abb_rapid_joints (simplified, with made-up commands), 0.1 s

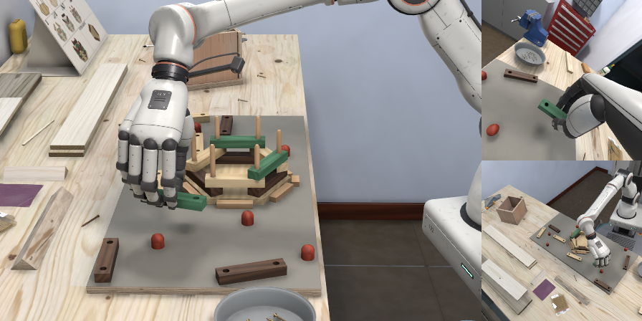R joints 13 31 76 17 82 -114, 707 -5 105, 0 1 -100, 43 90 1, 22, tips 21 44 177, 29 87 178, 5 86 178, -18 84 173, -39 85 155. Torso joints 326. Base. Camera 829 1246 736, -18 -89 -42, -98 20 -1
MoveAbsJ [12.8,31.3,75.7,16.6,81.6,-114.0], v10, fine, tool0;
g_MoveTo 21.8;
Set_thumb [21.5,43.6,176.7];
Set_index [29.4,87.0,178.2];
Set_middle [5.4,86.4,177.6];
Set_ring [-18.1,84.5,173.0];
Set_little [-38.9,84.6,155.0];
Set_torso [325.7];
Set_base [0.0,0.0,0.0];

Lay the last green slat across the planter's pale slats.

MoveAbsJ [15.6,26.2,81.0,17.6,76.9,-107.7], v300, fine, tool0;
g_MoveTo 6.7;
Set_thumb [21.7,51.9,174.5];
Set_index [29.2,81.2,176.3];
Set_middle [5.5,85.2,177.2];
Set_ring [-18.0,82.8,172.5];
Set_little [-38.9,84.3,155.0];
Set_base [0.0,-0.1,0.0];
